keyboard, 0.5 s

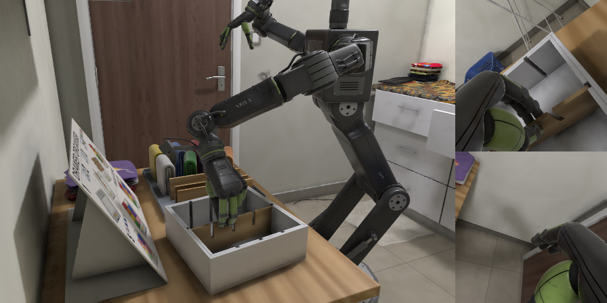R 39 63 1505, 0 100 0, -100 0 -7, 96, tips 15 -12 123, 21 106 124, 4 106 125, -13 107 122, -28 104 102. L -10 409 714, 4 100 1, -50 2 87, 1, tips 16 -39 124, 24 -55 125, 7 -55 126, -10 -43 56, -22 -42 51. Base. Camera 488, 0 32 95, 100 0 0

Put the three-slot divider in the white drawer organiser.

L> z10 thumb -2 18 5 index 2 -12 3 middle 1 -13 4
